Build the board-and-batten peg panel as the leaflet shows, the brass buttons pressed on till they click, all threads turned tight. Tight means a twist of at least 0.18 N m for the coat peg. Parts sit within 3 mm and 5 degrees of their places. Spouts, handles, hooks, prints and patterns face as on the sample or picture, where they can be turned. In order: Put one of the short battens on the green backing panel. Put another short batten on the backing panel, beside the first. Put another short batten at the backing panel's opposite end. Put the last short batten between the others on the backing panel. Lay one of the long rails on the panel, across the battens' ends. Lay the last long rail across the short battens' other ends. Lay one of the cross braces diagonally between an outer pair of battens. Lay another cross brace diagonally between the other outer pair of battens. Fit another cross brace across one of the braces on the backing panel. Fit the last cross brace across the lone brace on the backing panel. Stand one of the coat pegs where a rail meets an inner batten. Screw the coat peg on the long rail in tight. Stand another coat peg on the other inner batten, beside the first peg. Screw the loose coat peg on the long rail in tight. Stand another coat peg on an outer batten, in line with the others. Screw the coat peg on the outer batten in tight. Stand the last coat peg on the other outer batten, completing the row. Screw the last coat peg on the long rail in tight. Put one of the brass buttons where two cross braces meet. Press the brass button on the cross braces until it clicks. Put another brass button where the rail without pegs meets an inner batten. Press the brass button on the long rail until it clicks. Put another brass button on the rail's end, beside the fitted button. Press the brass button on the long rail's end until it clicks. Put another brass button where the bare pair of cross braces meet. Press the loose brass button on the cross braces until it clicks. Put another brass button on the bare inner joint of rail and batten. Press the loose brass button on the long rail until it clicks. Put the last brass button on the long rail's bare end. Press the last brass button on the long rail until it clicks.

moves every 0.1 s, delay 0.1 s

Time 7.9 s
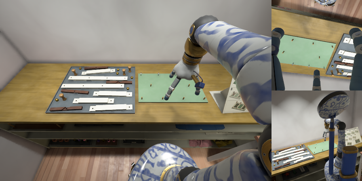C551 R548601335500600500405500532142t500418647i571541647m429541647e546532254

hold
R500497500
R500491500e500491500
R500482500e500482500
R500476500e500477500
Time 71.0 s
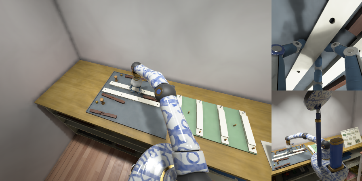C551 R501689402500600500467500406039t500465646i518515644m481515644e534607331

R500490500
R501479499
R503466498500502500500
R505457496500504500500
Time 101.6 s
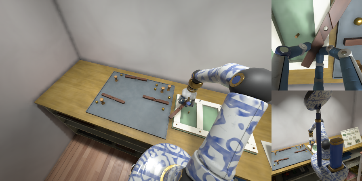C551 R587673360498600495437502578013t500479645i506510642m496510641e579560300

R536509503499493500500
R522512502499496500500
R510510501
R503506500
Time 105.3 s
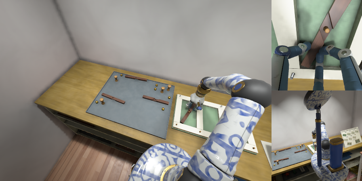C551 R604688361497600494429502571016t500477646i507511643m495511642e591573305

Rt500499499i501501499m499501499
Rt500498499i502501499m498501499
Rt500495500i509502502m489503503
R499497500t500494501i512502503m486502504
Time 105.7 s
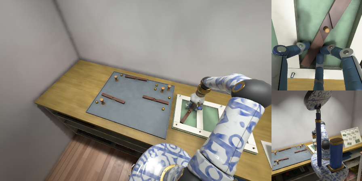C551 R604688361497600494429502571021t500474645i510512642m493513641e591573305

R498489501500501500500t500497501i511502503m486501504
R495480502500503500500t500498501i509502503m489501503
R487474504501508500500i507502502m492501502
R479473506501513500500
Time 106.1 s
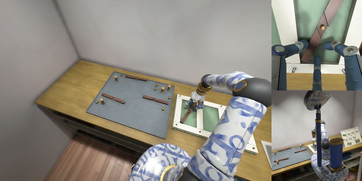C551 R602682362497600494432502573039t500470647i522514646m478514646e589571304

R474477507500516500500
R472483508500517500500
R472488509501517499500i501500500
R471492509501518499500
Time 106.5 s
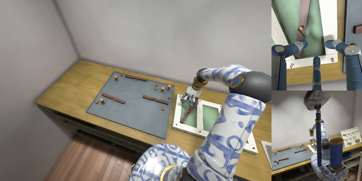C551 R591673365496600496451502587044t500469647i526515647m474515647e582564303

R470495509501518500500
R471497509501518500500
R472497509500518499500
R471499509500518499500
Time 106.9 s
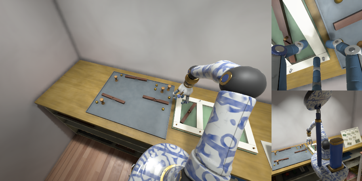C551 R578671369497600498476501597044t500469647i526515647m474515647e574561305

R471501509501518499500
R471502508501518499500
R471503508500517499500
R471505509500517499500
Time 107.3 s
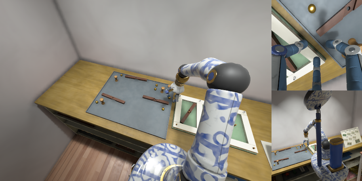C551 R566672373498600499502501600044t500469647i526515647m474515647e565560308

R471507509501517499500
R474508507501516499500
R479510506500513500500
R485511505500509500500
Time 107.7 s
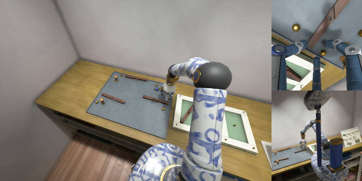C551 R555675376499600500526501596044t500469647i526515647m474515647e557562311

R492507502500505500500
R498502500
hold
hold
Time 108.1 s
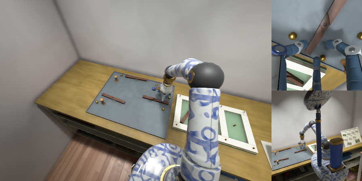C551 R551678377499600499533501595044t500469647i526515647m474515647e554564314

R500505501
R499510502
R500514502
R500515501501500500500
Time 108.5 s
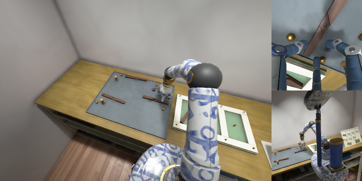C551 R551681377499600499532501595044t500469647i526515647m474515647e554566315

R500516500
R500516500
R500512501
R500508500t500503500i497498500m503498500
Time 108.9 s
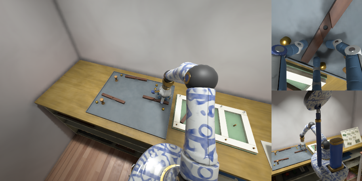C551 R551687378499600500533500595044t500469647i526515647m474515647e554570317

R500504500t500509500i492495500m508496500
R500502499t500512500i489494500m510494500
R500501500t500509496i489493495m511493495
Rt500520489i475485484m525485484
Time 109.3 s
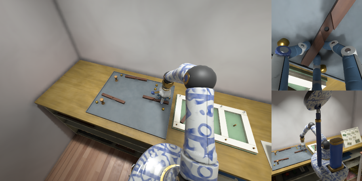C551 R551689378499600500533500595029t500477647i519512647m481512647e554571318

Rt500531480i466479471m535478470
Rt500534479i471479474m530479473
Rt500535478i480479481m519479481
Rt500533479i476480476m523480477
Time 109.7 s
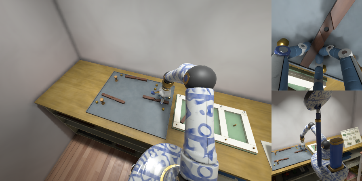C551 R551689378499600500533500595013t500478645i506510640m495510640e554571318

Rm523479476
hold
hold
R503492498500499500500
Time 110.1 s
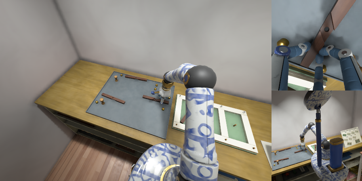C551 R551689378499600500533500595014t500478645i506510641m495510640e554571318

R509484496500497500500
R520480493500495500500
R530481490499492501500
R541483487499489501500
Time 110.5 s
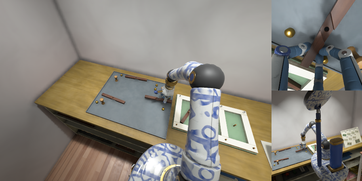C551 R556684376499600500529500596014t500478645i506510641m495510640e556567315

R548486485500488500500
R551489483500487500500
R551491483499486501500
R551493483499486501500
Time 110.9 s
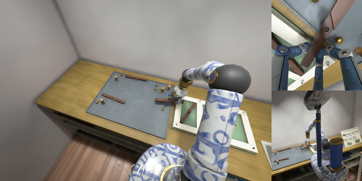C551 R575678370499600500511500599014t500478645i506510641m495510640e568563309

R551494483499487500500
R552495483499487500500
R551496483499486500500
R552498482499486500500
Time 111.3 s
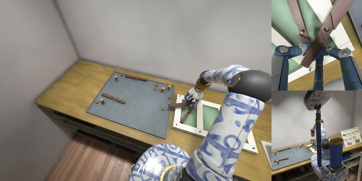C551 R597675363498600499491501600014t500478645i506510641m495510640e580562303

R552498483500486500500
R551499483500487500500
R551499483499486500500
R551500483499486500500
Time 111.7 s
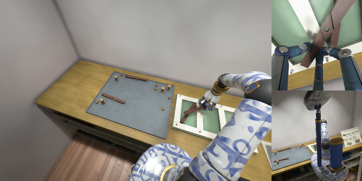C551 R619674356497600498471501596014t500478645i506510641m495510640e591565297

R551500483499486500500
R552501482500486500500
R551501483500487500500
R551502483499487500500
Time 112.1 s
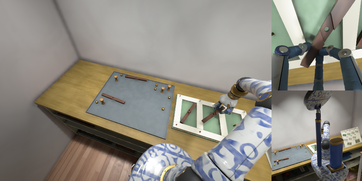C551 R644675348497600496449502586014t500478645i506510641m495510640e602572292

R550503483499486499500
R548504484499487499500
R545504485500488499500
R537506488500490500500
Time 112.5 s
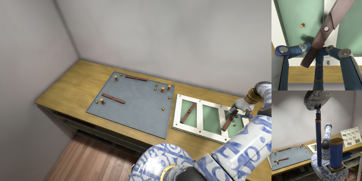C551 R665676341498600495434503575014t500478645i506510641m495510640e612584290

R527507491500493500500
R514506496499496499500
R504504499
R500502500500500499500
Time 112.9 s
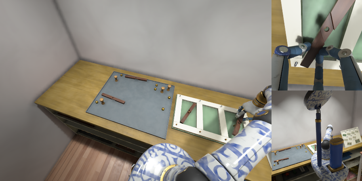C551 R675679337498600494427503568014t500478645i506510641m495510640e616595289

hold
hold
hold
R499501500
R500503500
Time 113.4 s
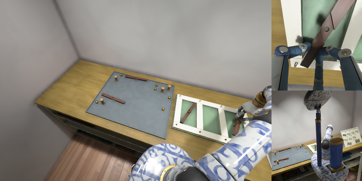C551 R675679338499600494427503568014t500478645i506510641m495510640e616595289

R500505501500500499500
R500505501
R500505500
R500506500
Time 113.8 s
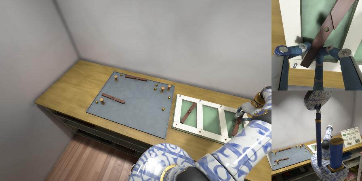C551 R675681338500600494427504568014t500478645i506510641m495510640e616595290

R500506500
R499505500
R500505500
R500505500
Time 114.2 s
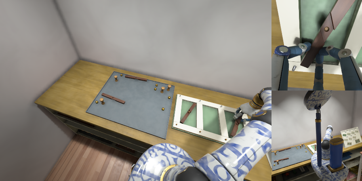C551 R675683338500600494427504568014t500478645i506510641m495510640e616597290

R500505500
R500505500
R500506500
R500506500
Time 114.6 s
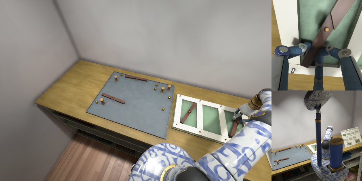C551 R675686338500600494427504568014t500478645i506510641m495510640e617598290

R500505500
R500505500
R499504500
hold
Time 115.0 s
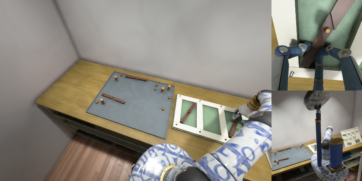C551 R675688338500600494427504568014t500478645i506510641m495510640e617600290

hold
hold
Rt500518492i487488490m513488490
R500499500t500499500i499500500m501500500
Ri501500500m499500500
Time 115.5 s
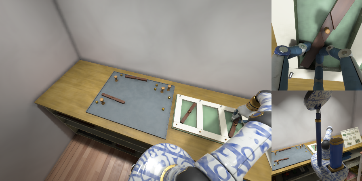C551 R674689338500600494427504568014t500478645i506510641m495510640e617600290

R500499500t500499500i501501500m499501500
Rt500499499i501501499m499501499
Rt500498500i502501500m498501500
Rt500498500
R500497500t500498500
R499488500i508502502m492502502
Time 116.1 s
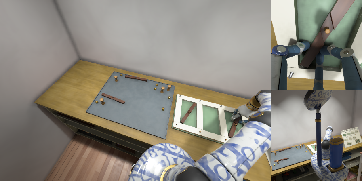C551 R674688338500600494427504568021t500474645i509512641m492512641e617600290

R495478501501501500500t500498501i512502504m488502504
R482474504501503500500t500496501i515503504m485503504e495469493
R467475507500505500500i511503503m488502504
R455480509500507500500i507502501m492502502
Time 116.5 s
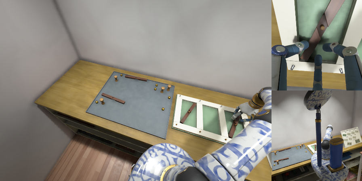C551 R671681339500600495429503570034t500471646i519514645m482514644e615592289

R449484510500509501500i504501501m495501501
R447488511500509501500t500499500
R445491511500509501500
R445493511500509501500
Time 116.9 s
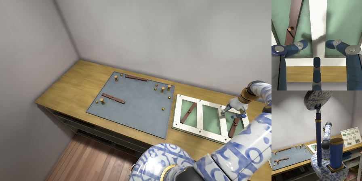C551 R651674343500600496437503578046t500469646i526516646m474516646e607574288

R446493511500510501500
R446494512500510501500
R446495512500509501500
R446497511500509501500
